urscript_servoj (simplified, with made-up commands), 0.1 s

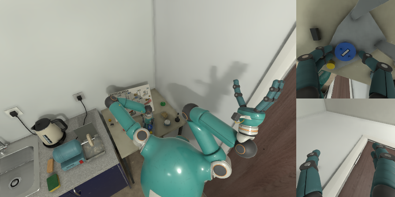R joints 159 -10 42 132 -32 -109 -12, 129 -207 1682, 63 14 77, -56 -61 57, 126, tips 0 -75 146, 12 74 147, -12 74 147. L joints 112 91 -121 135 -94 57 47, 321 303 884, 0 -1 -100, 97 -25 1, 65, tips 0 41 145, 12 -41 146, -12 -40 146. Torso joints 468. Base. Camera -379 -30 2045, 63 29 -72, 37 -93 -5
right: servoj([2.7760, -0.1816, 0.7271, 2.3033, -0.5539, -1.8982, -0.2033])
right: rq_move(0)
right: set_thumb([0.000, -0.075, 0.146])
right: set_index([0.012, 0.074, 0.147])
right: set_middle([-0.012, 0.074, 0.147])
left: servoj([1.9614, 1.5834, -2.1147, 2.3475, -1.6453, 1.0001, 0.8262])
left: rq_move(125)
left: set_thumb([0.000, 0.041, 0.145])
left: set_index([0.012, -0.041, 0.146])
left: set_middle([-0.012, -0.040, 0.146])
set_torso([0.468])
set_base([0.000, 0.000, 0.0000])

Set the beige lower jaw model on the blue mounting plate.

left: servoj([1.9887, 1.5930, -2.0941, 2.3526, -1.6061, 1.0318, 0.8157])
left: rq_move(124)
left: set_thumb([0.000, 0.042, 0.145])
left: set_index([0.012, -0.040, 0.146])
left: set_middle([-0.012, -0.041, 0.146])
